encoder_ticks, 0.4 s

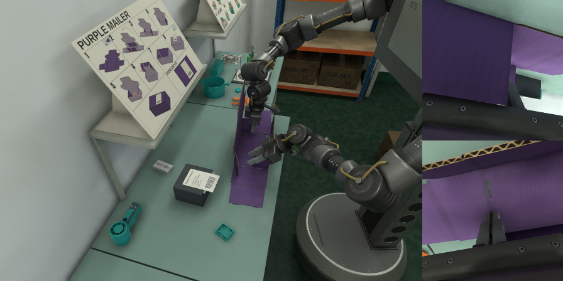R joints 61 20 -86 71 -72 -26 145, 539 -179 23, 6 -1 -100, 17 99 0, 2. L joints 39 16 -88 89 25 -64 -122, 566 30 58, 77 -11 -63, 15 99 0, 34. Torso joints 859. Base. Camera 670 771 841, 5 -73 -68, -100 -1 -5
2743,2275,1073,2851,1224,1751,3698,2,2486,2225,1047,3058,2335,1321,660,34,859,0,0,2048

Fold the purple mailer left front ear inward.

2733,2262,1067,2814,1240,1767,3670,3,2446,2219,1173,3057,2171,1303,686,22,857,0,0,2048
